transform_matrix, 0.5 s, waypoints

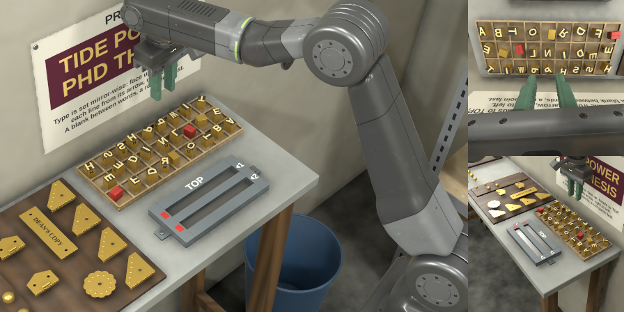R 675 4 163, 0 0 -100, 6 100 0, 27. Camera -40 883 1149, 37 -60 -71, -80 -59 8
matrix: -0.998 0.057 0.001 0.675 0.057 0.998 -0.003 0.004 -0.001 -0.002 -1.000 0.163; gripper: 0.027

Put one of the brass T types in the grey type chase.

matrix: -0.971 -0.222 0.092 0.678 -0.223 0.975 0.007 -0.069 -0.092 -0.014 -0.996 0.111
